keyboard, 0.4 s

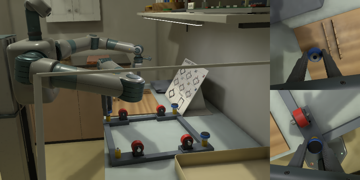R -162 519 1312, 0 100 -2, -40 -2 -92, 40. L 15 530 1892, 0 100 0, -3 0 -100, 40. Base. Camera 594, -1 29 96, 100 3 0

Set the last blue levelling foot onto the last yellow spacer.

R> w1 e45 x39 L> r4 x10
